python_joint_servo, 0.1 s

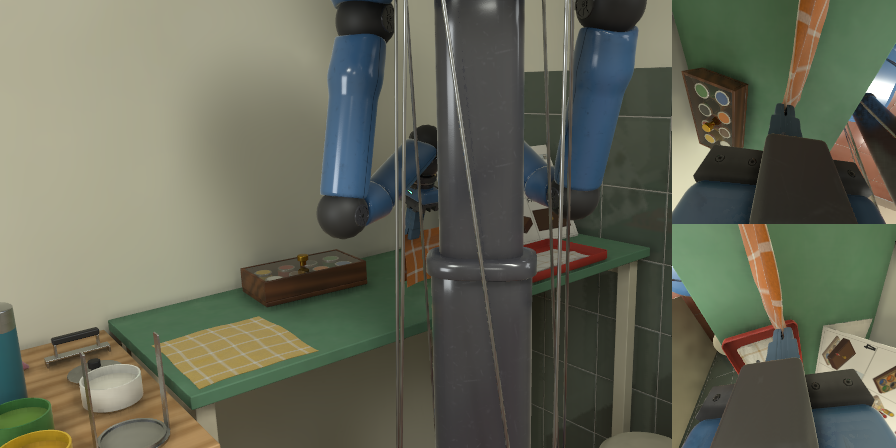R joints -31 9 107 4 -101 -105, 454 33 153, 17 19 -97, 65 71 26, 2. L joints -26 -22 137 -16 -109 -23, 304 171 153, 18 20 -96, -66 -70 -27, 2. Torso joints 816. Base. Camera -1235 -40 537, 94 24 -22, 23 -97 -6
right.servo_j([-0.549, 0.149, 1.862, 0.076, -1.757, -1.827])
right.gripper.move(0.002)
left.servo_j([-0.445, -0.381, 2.383, -0.273, -1.905, -0.408])
left.gripper.move(0.002)
torso.move(0.816)
base.move(0.000, 0.000, 0.000)

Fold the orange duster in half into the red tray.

right.servo_j([-0.499, 0.162, 1.876, 0.098, -1.761, -1.868])
right.gripper.move(0.000)
left.servo_j([-0.489, -0.317, 2.370, -0.313, -1.959, -0.395])
left.gripper.move(0.000)
base.move(0.000, 0.000, -0.001)
